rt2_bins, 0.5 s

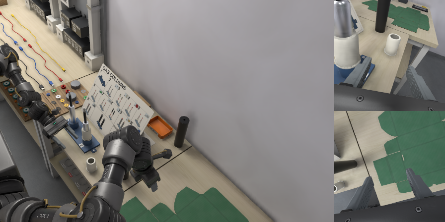R 485 -370 331, 25 0 -97, 1 -100 0, 64. L 383 110 80, 31 -87 -37, -94 -34 0, 68. Camera 117 -787 1255, 48 51 -72, 80 -58 13

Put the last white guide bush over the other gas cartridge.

0 128 128 128 128 128 128 108 140 70 132 128 128 128 98
